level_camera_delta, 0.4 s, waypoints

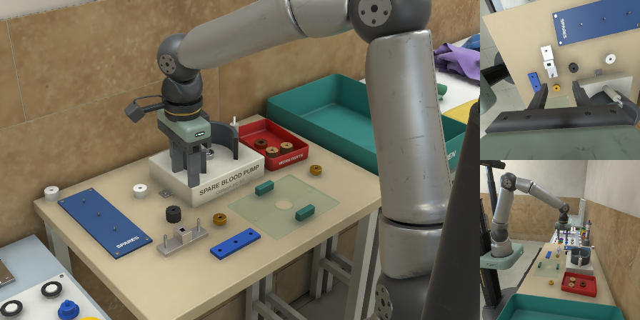R -92 579 912, 0 100 0, -56 0 83, 49. Camera 710, 1 52 86, 100 -1 0

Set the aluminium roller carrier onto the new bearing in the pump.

R494561460499485500500
